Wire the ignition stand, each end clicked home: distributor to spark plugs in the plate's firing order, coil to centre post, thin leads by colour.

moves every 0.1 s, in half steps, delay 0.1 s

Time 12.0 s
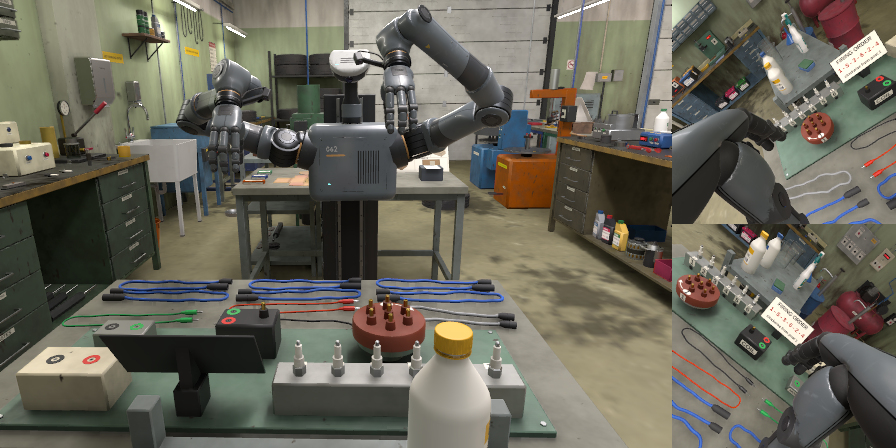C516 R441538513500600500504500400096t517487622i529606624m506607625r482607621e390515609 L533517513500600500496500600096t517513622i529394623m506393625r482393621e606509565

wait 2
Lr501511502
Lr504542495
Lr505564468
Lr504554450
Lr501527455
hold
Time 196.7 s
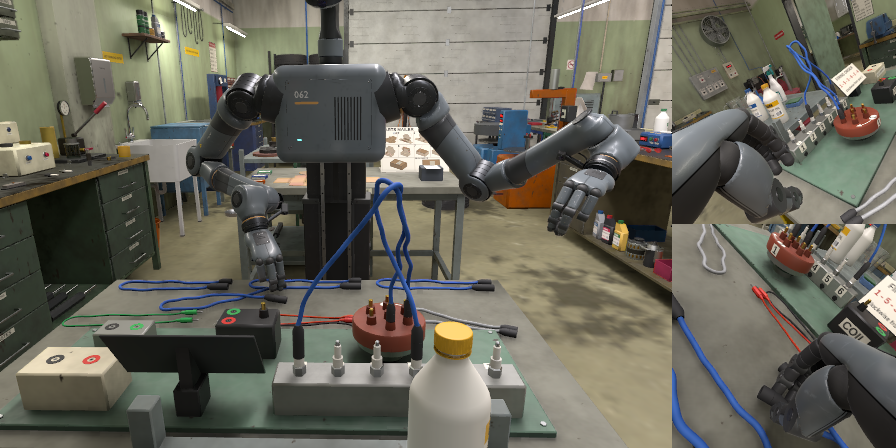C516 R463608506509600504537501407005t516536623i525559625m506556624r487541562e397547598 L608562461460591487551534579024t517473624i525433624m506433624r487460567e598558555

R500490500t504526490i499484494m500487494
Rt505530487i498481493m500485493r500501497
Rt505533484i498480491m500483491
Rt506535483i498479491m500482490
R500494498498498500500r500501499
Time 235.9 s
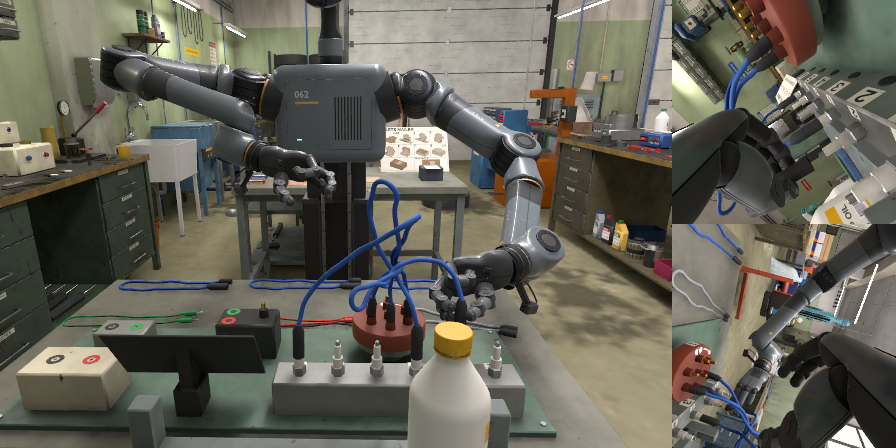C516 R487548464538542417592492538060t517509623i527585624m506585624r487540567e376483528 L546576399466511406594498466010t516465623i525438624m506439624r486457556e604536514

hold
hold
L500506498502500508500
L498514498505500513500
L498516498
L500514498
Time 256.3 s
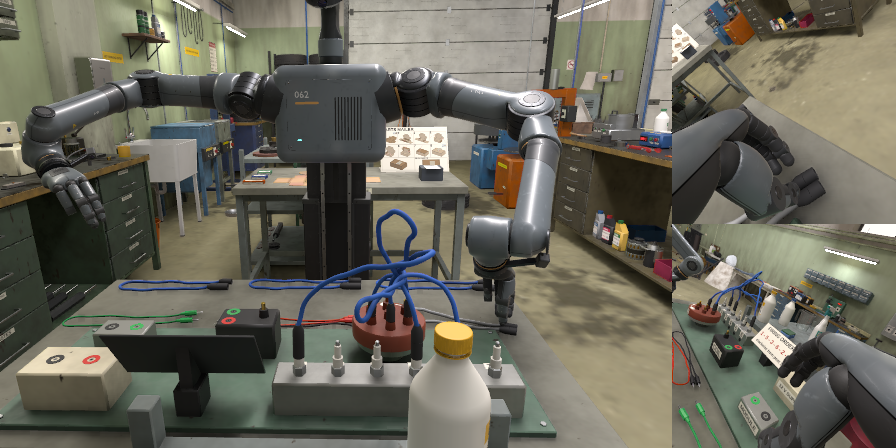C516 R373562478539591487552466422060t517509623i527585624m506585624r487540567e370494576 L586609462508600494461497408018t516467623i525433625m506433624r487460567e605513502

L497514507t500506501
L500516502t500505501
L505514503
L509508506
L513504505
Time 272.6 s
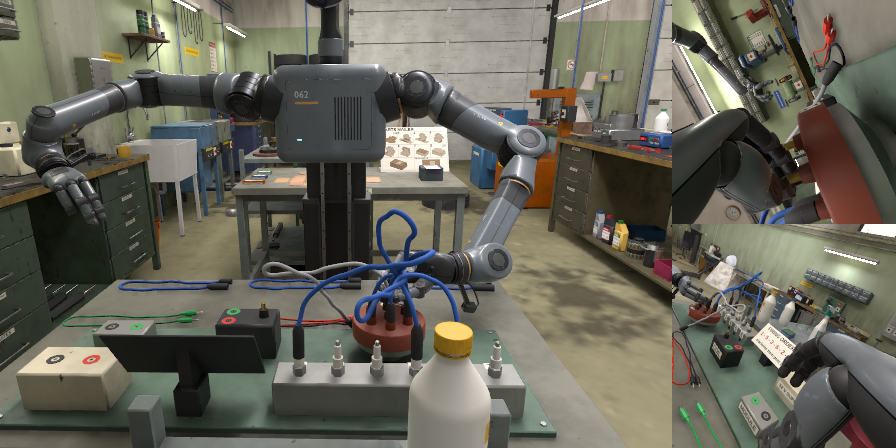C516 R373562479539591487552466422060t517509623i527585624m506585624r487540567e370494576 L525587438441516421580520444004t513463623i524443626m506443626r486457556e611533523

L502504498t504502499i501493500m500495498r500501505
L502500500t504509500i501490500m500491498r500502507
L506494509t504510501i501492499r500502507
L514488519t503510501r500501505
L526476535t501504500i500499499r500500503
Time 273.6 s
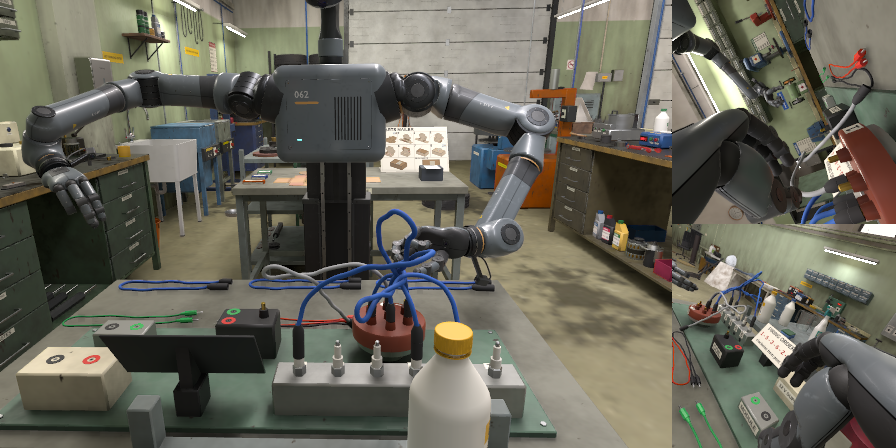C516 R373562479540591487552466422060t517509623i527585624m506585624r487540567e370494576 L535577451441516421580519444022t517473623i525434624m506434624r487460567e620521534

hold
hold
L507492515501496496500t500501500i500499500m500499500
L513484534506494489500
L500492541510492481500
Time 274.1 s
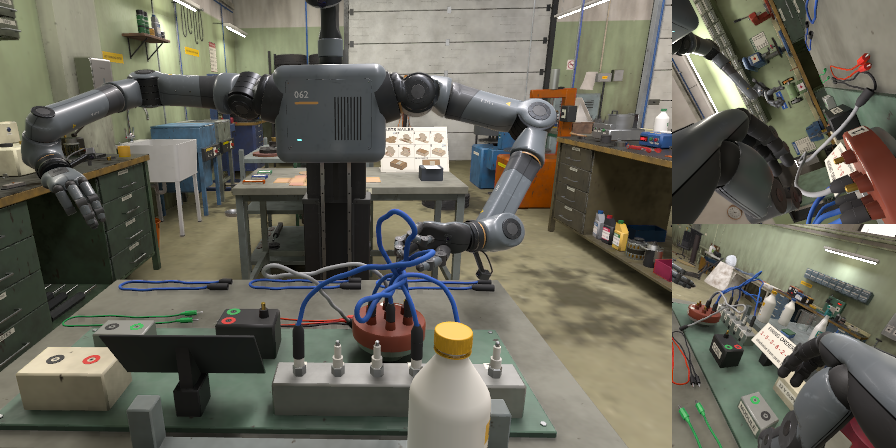C516 R373562478540591487552466421060t517509623i527585624m506585624r487540567e370494576 L537576454443518420582518445023t516473623i525434624m506434624r487460567e621518536

L481506537514488477500
L461526531517486474500e504484509
L450538527519488474500e499512504
L446544524519488474500
L446544524521488473500
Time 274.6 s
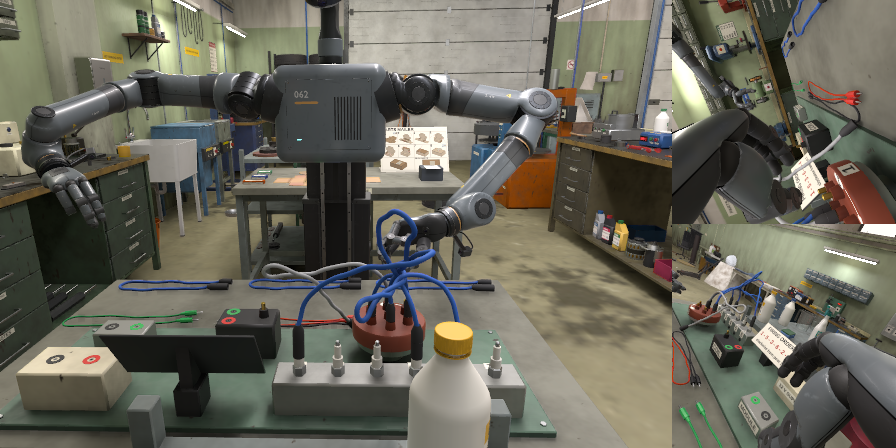C516 R373562479540591487552466421060t517509623i527585624m506585624r487540567e370494576 L529582462458541419590506456024t516474623i525433624m506433624r487460567e623511541

L446544526521488475500
L447546521521488475500
L452548506521486475500
L461548490522486477500
L474542481519490482500
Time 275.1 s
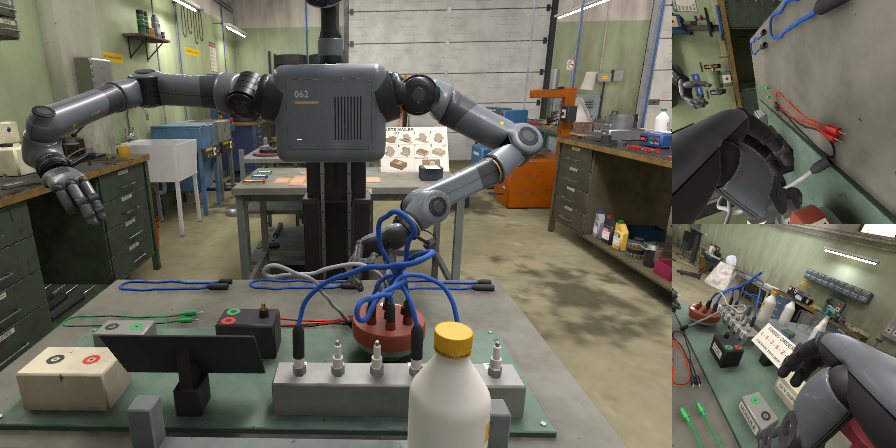C516 R373562479539591487552466422060t517509623i527585624m506585624r487540567e370494576 L516596467480563425594492468024t516474623i525433624m506433624r487460567e617533543

L485530479512496489500
L495516487505498495500
L501506496
hold
hold
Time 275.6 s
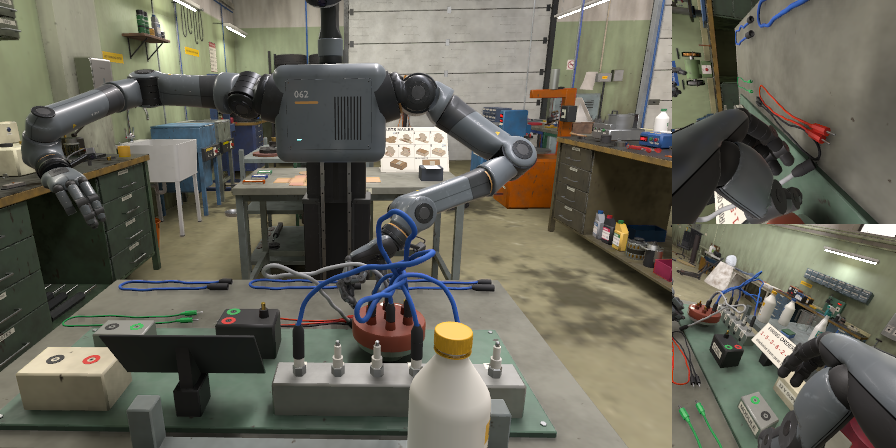C516 R373562479539591487552466421060t517509623i527585624m506585624r487540567e370494576 L514602463488570430595487470024t516474623i525433624m506433624r487460567e611540536

L476516493502502500500e481524490
L456532487504504499500
L465534481
L485526479
L497518484
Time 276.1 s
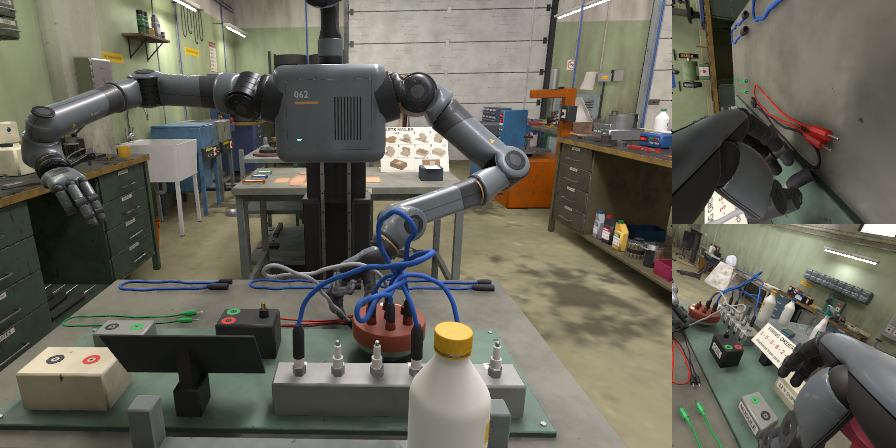C516 R372562478540591487552466421060t517509623i527585624m506585624r487540567e370494576 L507608460487571431594487469024t516474623i525433624m506433624r487460567e606546533

L500510490
hold
hold
hold
L500500500t500495500i500504500m500504500
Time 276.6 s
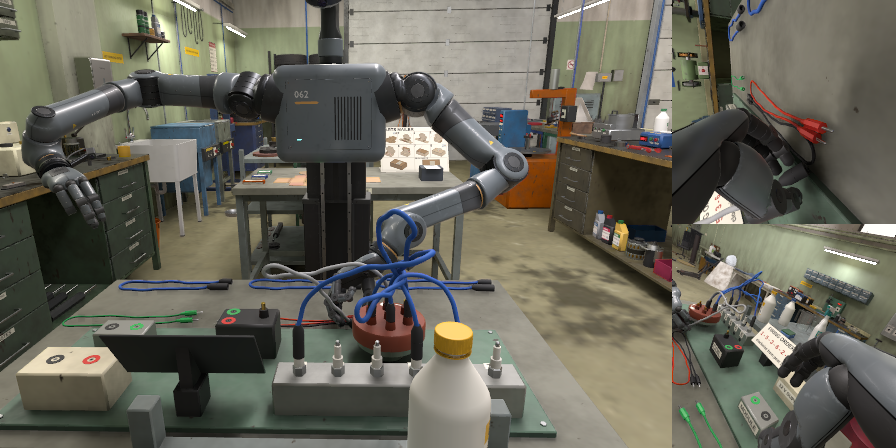C516 R373562479539591487552466421060t517509623i527585624m506585624r487540567e370494576 L507610458487571431594487469024t516474623i525433624m506433624r487460567e604547531

hold
Lm500504500
Lt500496500i500504500m500505500
Lt500496500i500504500
Li500504500m500505500
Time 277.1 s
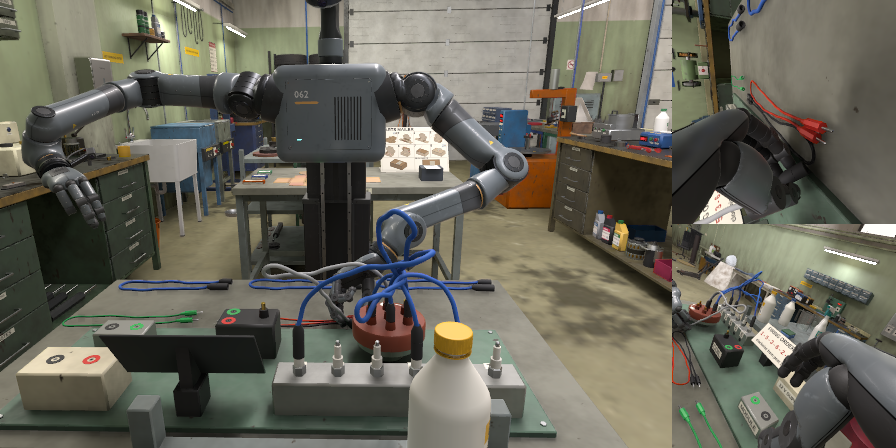C516 R373562479539591487552466422060t517509623i527585624m506585624r487540567e370494576 L507610458487571431594487469013t517468623i525438624m506439624r487460567e604547531

Lt500501500i500499500m500505500
Li500499500m500505500
Lt501492498i500504499m500503498r500500499
Lt502477492i499511496m500508495r500500497
Lt504466485i499517494m500513492
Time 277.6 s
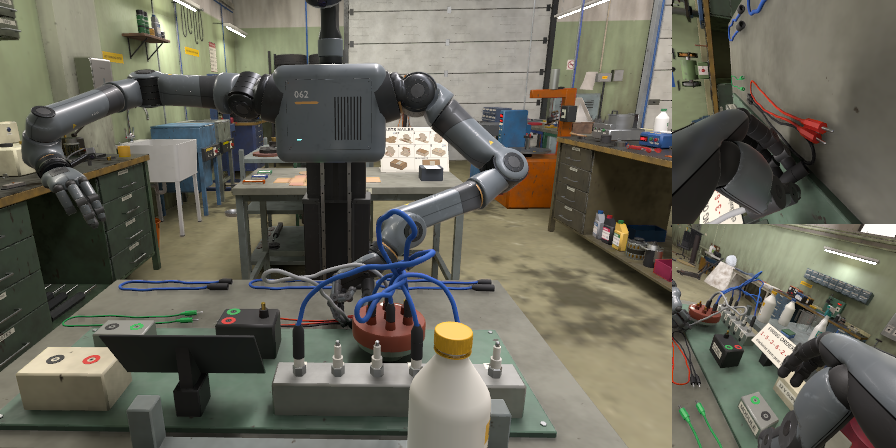C516 R373562479539591487552466422060t517509623i527585624m506585624r487540567e370494576 L507610458487571431594487469010t517468624i525439624m506443624r487460566e604547531

Lt505465483i499518493m500515492r500500497
Lr500500497
Lt504473488i499514495m500512494r500500497
Lt504476491i499513496m500510495r500500497
L500500498m500511495r500500497
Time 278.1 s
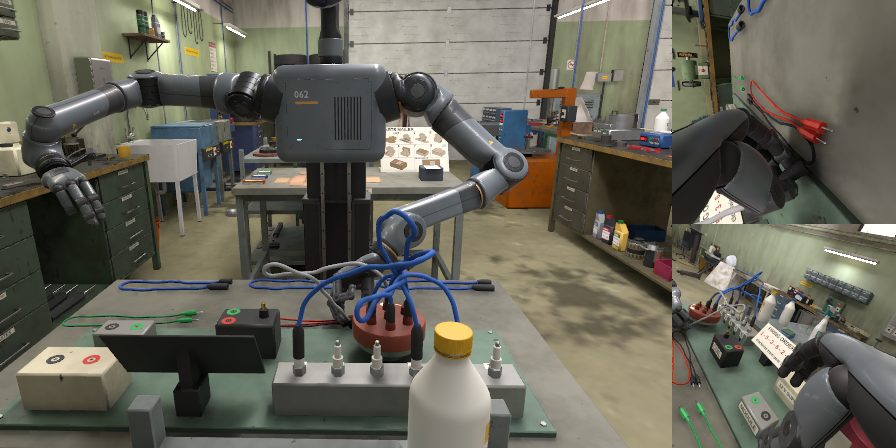C516 R373562479540591487552466422060t517509623i527585624m506585624r487540567e370494576 L507610458487571431594487469007t516465623i525440624m506443624r487460562e604547531

hold
Lt504475490i499514495r500499497
hold
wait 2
Lm500512494r500499499
L500496498
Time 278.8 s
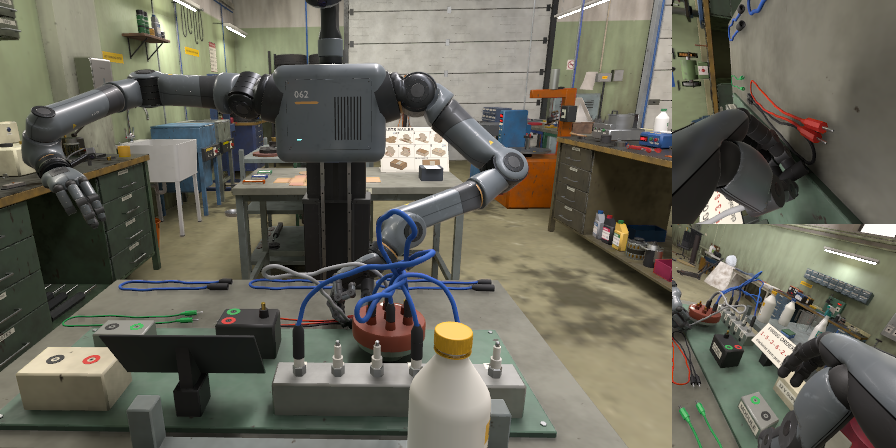C516 R373562479540591487552466422060t517509623i527585624m506585624r487540567e370494576 L507609458487571431594487469007t516465623i525440625m506443624r487459557e604547530

L500484498
L500466500
L500448502
L500452500
L500476500
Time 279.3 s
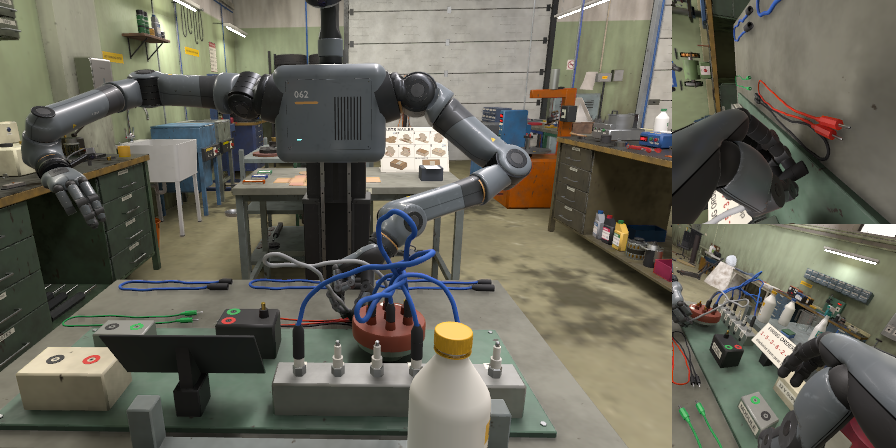C516 R373562478540591487552466421060t517509623i527585624m506585624r487540567e370494576 L507603458487571431594487469007t516465623i525440625m506443624r487458556e606544529

hold
hold
hold
hold
hold
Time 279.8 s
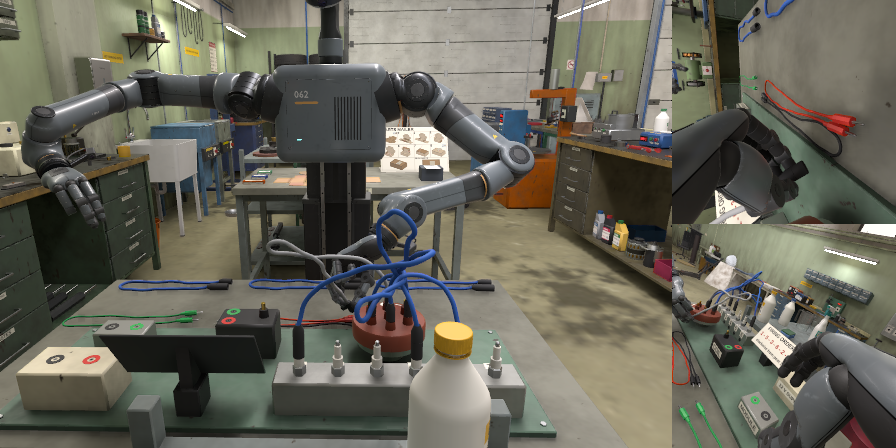C516 R373562479540591487552466421060t517509623i527585624m506585624r487540567e370494576 L507600458487571431594487469007t516465623i525440625m506443624r487458556e607543529

L500496500
L495478503495502503500
L486462509489506506500
L464466522480508510500
L441480533473508516500
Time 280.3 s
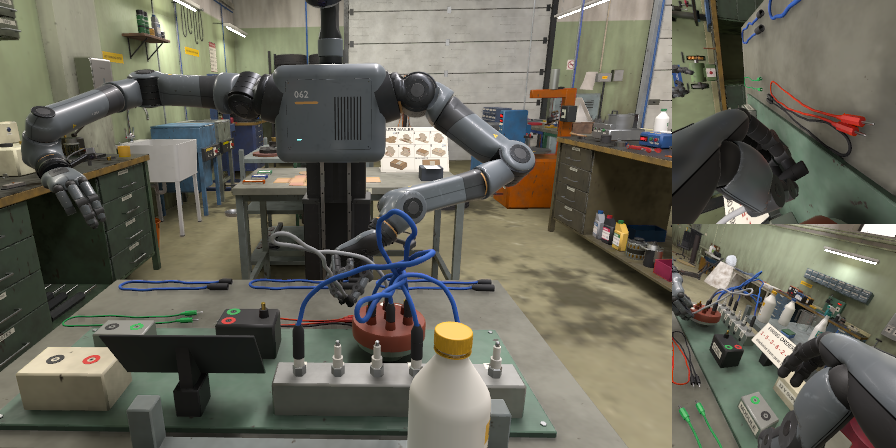C516 R373562478540591487552466421060t517509623i527585624m506585624r487540567e370494576 L505596459484568429594488467007t516465623i525440625m506443624r487458556e608542530

L421492535471508516500t504473489i499515495m500513494r500499500
L414494526471506516500
L415482502471502518500t504475490i499514495m500512495
L423466475473500520500t504472489i499515494m500512494
L437452452475498519500t504474490i499514495
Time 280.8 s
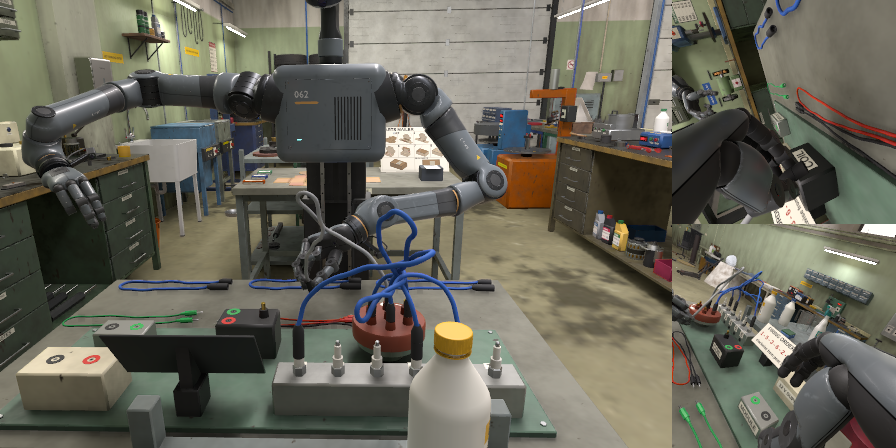C516 R373562479539591487552466422060t517509623i527585624m506585624r487540567e370494576 L485591464471544415593493464007t516465623i525440625m506444624r486457556e594559542

L450448437477496519500t504470487i499516494m500513493
L456462427478494521500t505467485i499517493m500515492
L461482422478494521500t505464482i498519492m500516491
L470502435483494516500
L480514453488496511500
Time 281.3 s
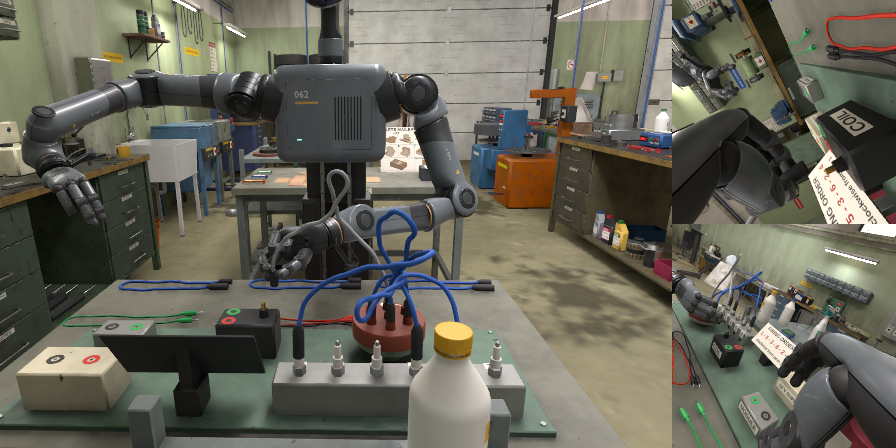C516 R373562479539591487552466421060t517509623i527585624m506585624r487540567e370494576 L471580446469519407595504469007t516465624i525441625m506444624r486457556e575568539

L491512475
hold
hold
Lt504470487i499516494m500513494
Lt504473490i499514495m500511495
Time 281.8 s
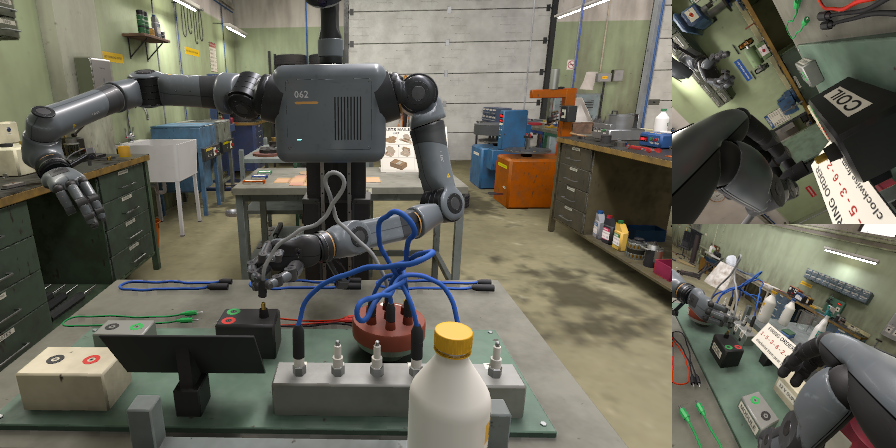C516 R373562479539591487552466421060t517509623i527585624m506585624r487540567e370494576 L468581440469513406595507470006t516465623i525441625m506444624r486457556e569570538

hold
L500502500t504473489m500512494
L500508500498500498500
L500516500497500496500
L500516500
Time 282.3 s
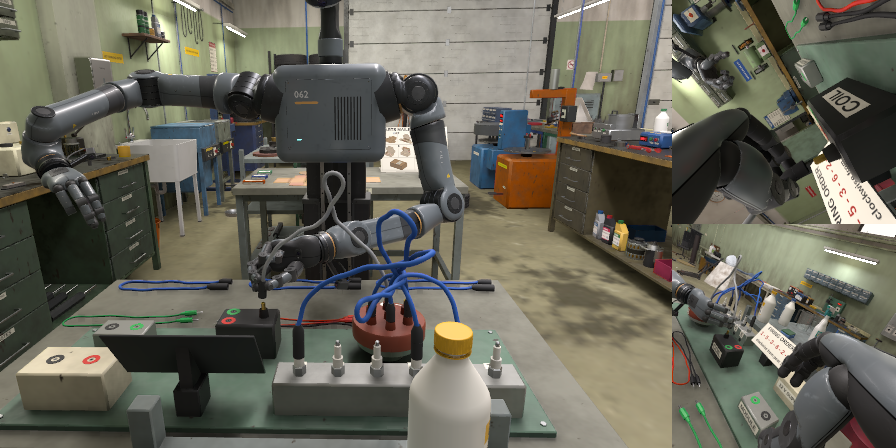C516 R373562479540591487552466421060t517509623i527585624m506585624r487540567e370494576 L468582440469513406595506470007t516465624i525440625m506444624r486457556e568570538

L500512500
L500512500t504471488i499516494m500513494
L500512500t504472488m500512494
L500508500
Lt504471487m500513493
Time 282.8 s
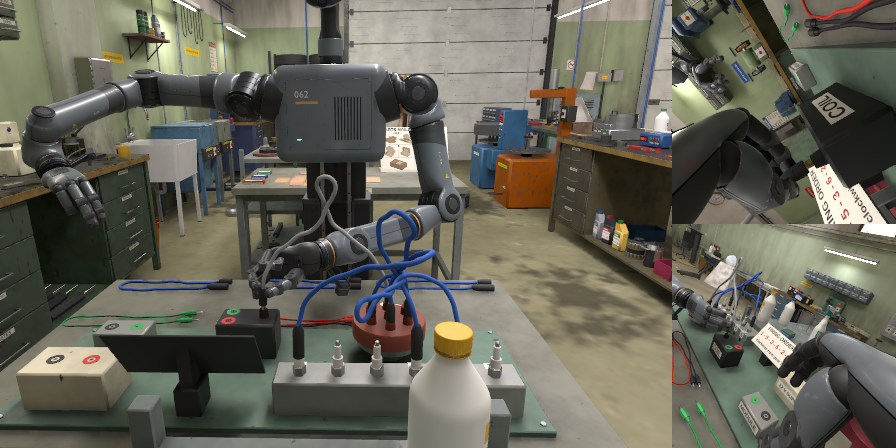C516 R373562479539591487552466422060t517509623i527585624m506585624r487540567e370494576 L468586440470512406595505470007t516465624i525440625m506444624r486457556e567571539

Lt505467485i499518493m500515492
Lt505464483i498520492m500516491
Lt506463482m500517491
L502506500
L502516498502500498500
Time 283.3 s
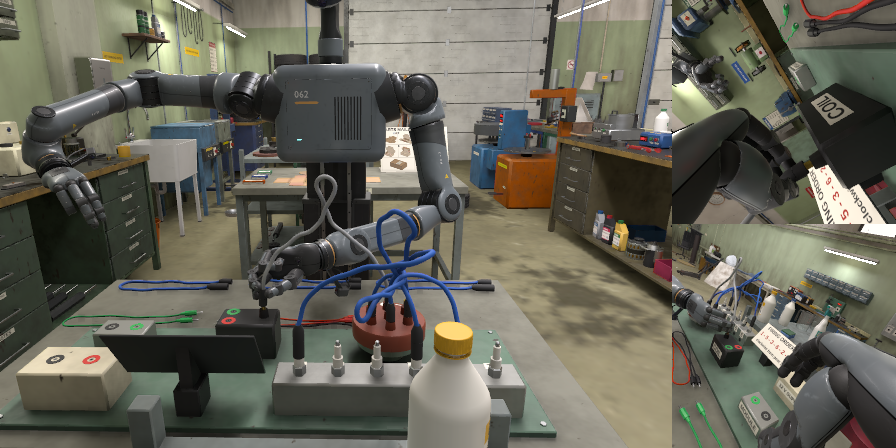C516 R373562479539591487552466422060t517509623i527585624m506585624r487540567e370494576 L468586440470512406595505470006t516465624i525441625m506444624r486457556e567571539

L504528497504500497500
L504534497504498497500
L505540497505498495500
L505534495
hold
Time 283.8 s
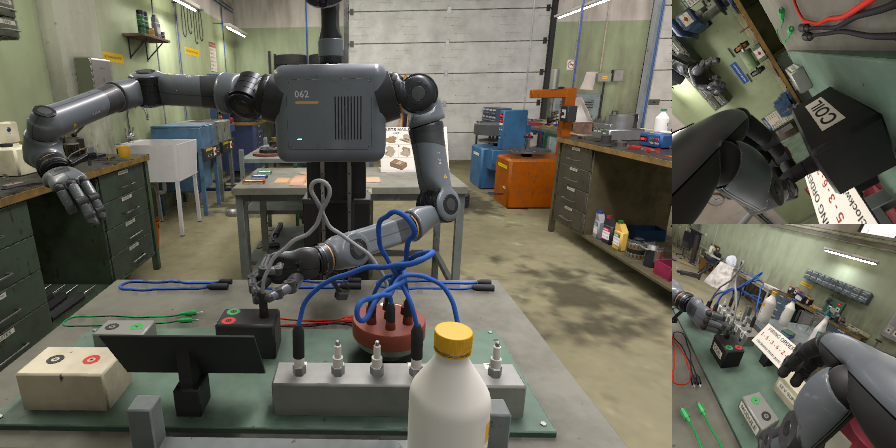C516 R373562479539591487552466422060t517509623i527585624m506585624r487540567e370494576 L468588440470512405595504470006t515466624i525441625m506444624r486457556e566571539

L507532494
hold
hold
L507524494505498497500
L505514497504500499500
L504506497502500500500
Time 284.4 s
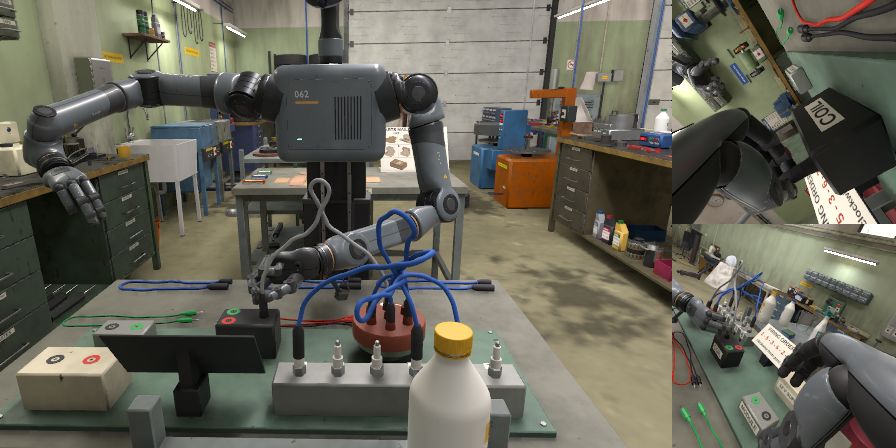C516 R373562479539591487552466422060t517509623i527585624m506585624r487540567e370494576 L468588440470512405595504470006t514465624i525441625m506444625r486457556e566571539

L504500497500500500500
L504498497
L502496498
hold
L502496498498500502500
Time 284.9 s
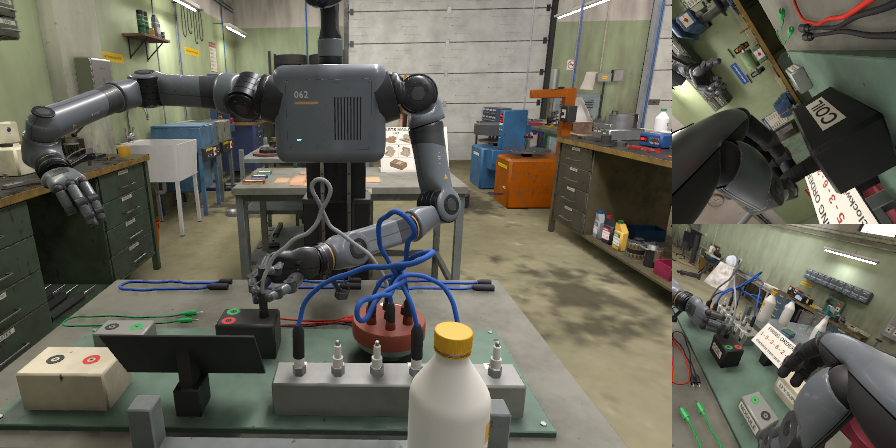C516 R372562479540591487552466422060t517509623i527585624m506585624r487540567e370494576 L468588440469512406595504470006t515465624i525441625m506444625r486457556e567571539

hold
hold
L504504497502500500500
L504508497t504473489i499514495m500511494r500501502
L504506497t502491496i500502498m500499498r500503506
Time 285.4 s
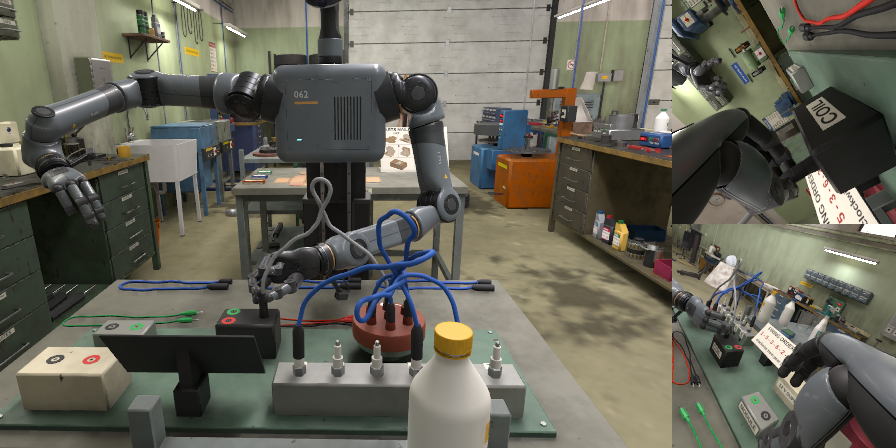C516 R372562479540591487552466422060t517509623i527585624m506585624r487540567e370494576 L468588440469512406595505470006t515465624i525441625m506444625r486457556e567571539

L502500500t502505500i501494500m500491500r500501507
L504496509t502508499i501493499m500490500r500502508
L509490525t502508500i501493500m500491501
L515476544i500496500m500496500
L518464558498500500500t500501500i500499500m500499500r500500501
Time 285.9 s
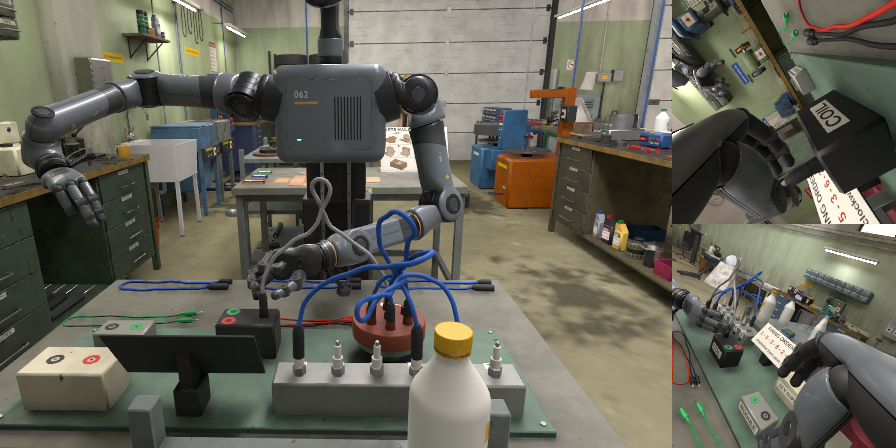C516 R373562478540591487552466421060t517509623i527585624m506585624r487540567e370494576 L469587443469513406595505470023t517473623i525433624m506433625r487460566e568571541

L521460563i500501500m500501500
L519462559
L512476536
L504492511
hold
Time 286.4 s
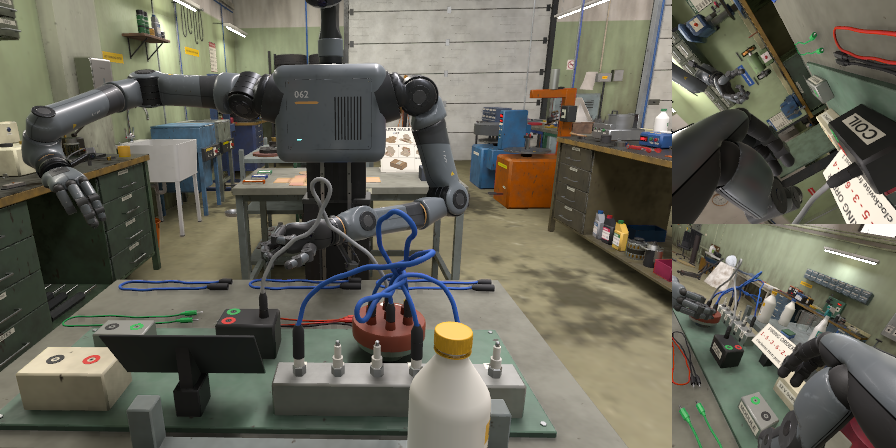C516 R373562479540591487552466422060t517509623i527585624m506585624r487540567e370494576 L473578457469512406595505470023t517473623i525434625m506434625r487460567e575570553

hold
hold
hold
R500502502 L500494500
R500502500e499492496 L500486500e495490507
Re498486492 L500478500e495478507
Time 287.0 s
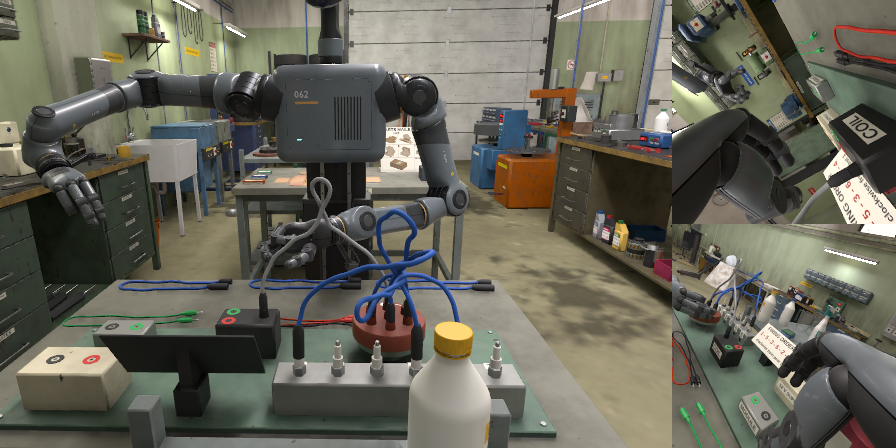C516 R373562479540591487552466422060t517509623i527585624m506585624r487540567e370494576 L473578456469512406595505470023t517473623i525434625m506434625r487460567e575570553

Re498482492 L500472502e497468505
Re498484492 L500470502e500466500
R498500500e498484492 L500464500e500462500
Re499486494 L500466500e500464500
Re499488496 L500468500e500466500
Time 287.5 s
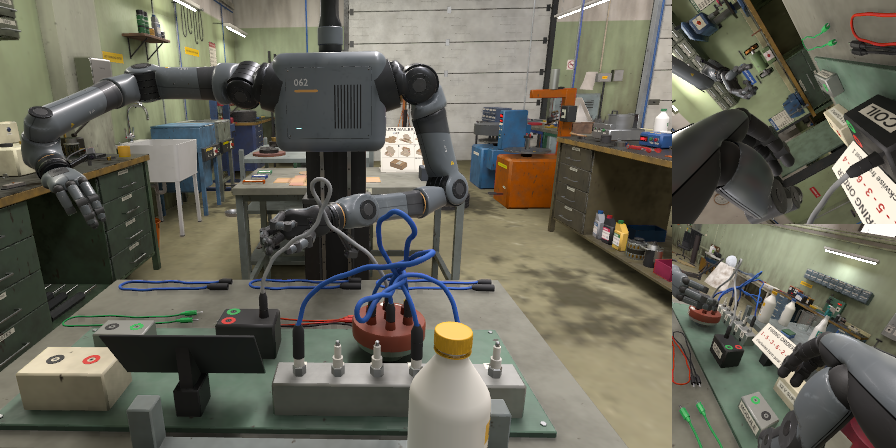C516 R373562479540591487552466422060t517509623i527585624m506585624r487540567e369490574 L473570457469512406595505470023t517473623i525434625m506434625r487460567e575562554

R500500500e500492498 L500474500e500472500
R500498500e500492498 L502478500e500478500
L502488500e500488500
Le500496500
hold
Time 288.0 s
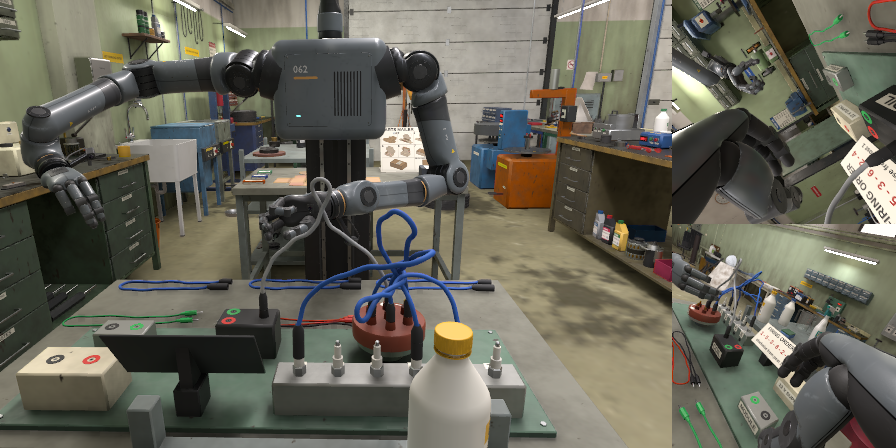C516 R373562479540591487552466422060t517509623i527585624m506585624r487540567e369488573 L473563456469512406595505470023t517473623i525434625m506434625r487460567e575555554

hold
R498488500507504503500t500503500i500497500m500498500e499488504 L509496514505502503500t500501500i500499500m500499500
R498478498514508507500t500509500i499492500m500492500e501474506 L522492526512506508500
R505486495521512512500t500513500i499487500m500488500e499464496 L532492526519510514500
R516504490528516515500t500512500i499488500m500488500e501456487 L539492518524512517500
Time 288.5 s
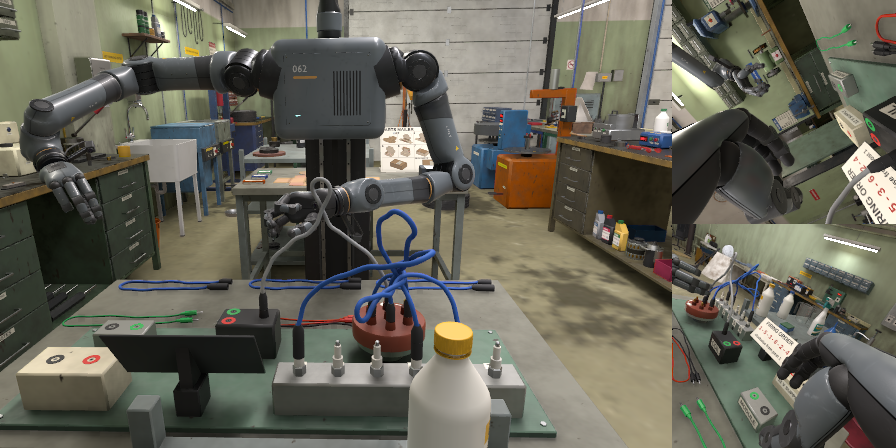C516 R372560479536593492550473417051t517513623i527580624m506581624r487540567e369485574 L476562460466516407594510467024t517473623i525433625m506433625r487460567e579553554

R525522484530516514500t500510500i499489500m500489500e501460473 L543494509527512521500
R529532482530516514500t500502500i500499500m500499500r500500499e500462463 L546494503527512521500
R532538485530518514500t501513497i500494499m500494498r500500497e502464459 L553494497527512521500
R536542495530520514500t500501500i500498500m500497500r500500499 L560494496527512523500
R540542508529520512500t500502500r500500501 L571494495527510523500
